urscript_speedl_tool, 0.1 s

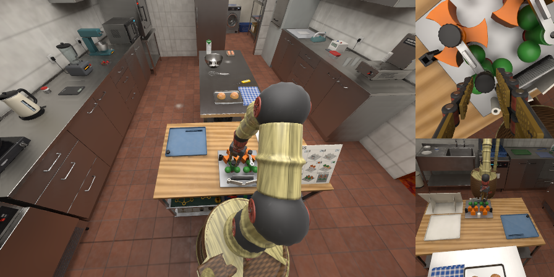R 178 828 466, 0 100 0, 85 0 -52, 37. Base. Camera 1792, 0 78 63, 100 0 0

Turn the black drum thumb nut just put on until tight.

speedl(in_tool([0.000, 0.000, 0.000, 0.00, 0.00, 0.00]), a=5)
rq_move(255)
set_base([0.000, 0.000, 0.00])
